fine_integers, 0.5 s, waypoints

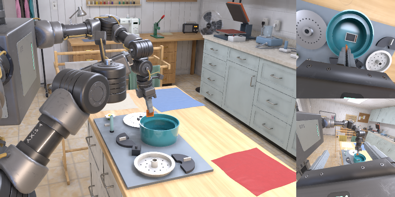R 379 -221 500, -4 100 -7, 93 6 36, 110. L 587 244 160, 21 5 -98, 21 -98 0, 4. Base. Camera 372 -1037 713, 15 92 -36, 99 -15 2
37862,-22130,49962,-10231,-15449,-14038,11000,58696,24413,16032,-30797,-3255,-3399,373,0,0,0

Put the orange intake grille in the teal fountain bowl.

37829,-22156,49965,-10223,-15448,-14040,11000,63884,20166,11638,-30797,-3253,-3498,30,-18,0,-1
